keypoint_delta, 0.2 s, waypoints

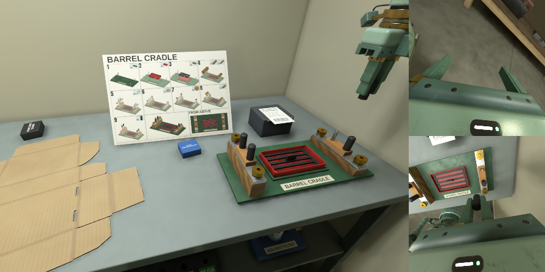R 377 151 415, 0 100 0, 97 0 26, 17. L -286 855 -417, 29 51 -81, -82 -31 -48, 110. Base. Head -14 34. Camera 1238, 0 56 83, 100 0 0

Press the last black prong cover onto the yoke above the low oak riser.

R499500500517500505484500496 L499500500501501500501500500 B496491488
